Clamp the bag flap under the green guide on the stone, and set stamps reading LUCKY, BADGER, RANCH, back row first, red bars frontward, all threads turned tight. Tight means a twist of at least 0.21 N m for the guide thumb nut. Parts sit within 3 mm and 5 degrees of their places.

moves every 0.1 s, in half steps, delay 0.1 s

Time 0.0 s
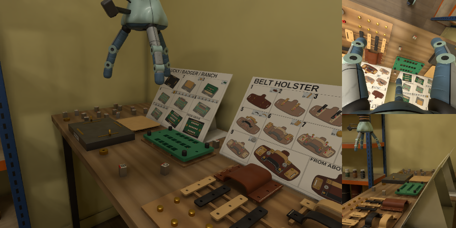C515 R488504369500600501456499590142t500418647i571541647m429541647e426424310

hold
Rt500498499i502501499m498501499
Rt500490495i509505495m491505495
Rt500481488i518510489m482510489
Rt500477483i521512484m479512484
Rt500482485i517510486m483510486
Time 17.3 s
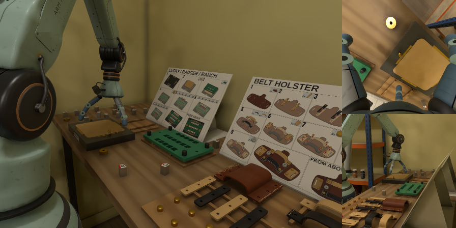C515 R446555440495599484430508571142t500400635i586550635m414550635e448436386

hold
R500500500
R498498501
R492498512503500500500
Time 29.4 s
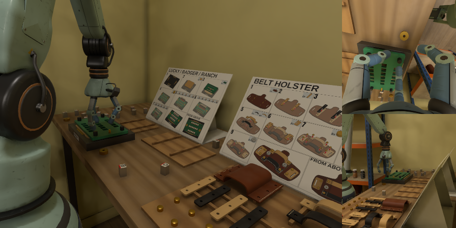C515 R444552424499600500409499459057t500471646i545526647m475514646e446426366

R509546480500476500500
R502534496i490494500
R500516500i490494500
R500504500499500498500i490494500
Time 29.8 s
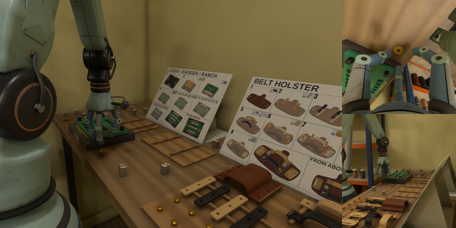C515 R446562418498600500421499438048t500472646i535520647m476514646e447427369

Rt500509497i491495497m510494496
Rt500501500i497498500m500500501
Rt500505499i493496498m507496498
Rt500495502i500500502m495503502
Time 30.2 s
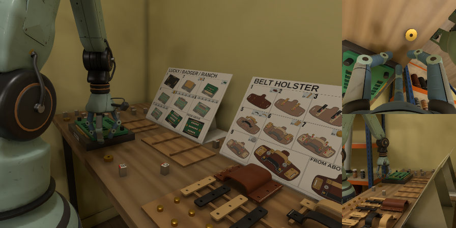C515 R446562418499600499421499438033t500477645i524514645m480511645e447428370

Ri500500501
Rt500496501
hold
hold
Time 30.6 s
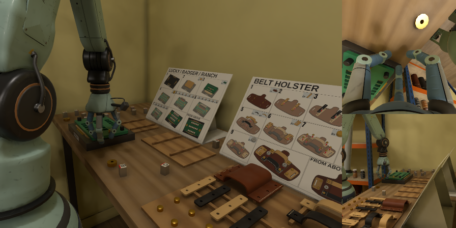C515 R446562418499600499421499438039t500472647i524514647m476513646e447428370

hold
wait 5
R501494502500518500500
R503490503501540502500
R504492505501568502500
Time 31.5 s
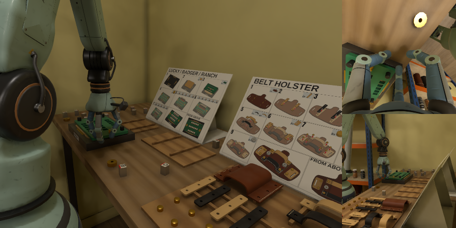C515 R446562418499600499418499443040t500472647i524514647m476514647e447428370

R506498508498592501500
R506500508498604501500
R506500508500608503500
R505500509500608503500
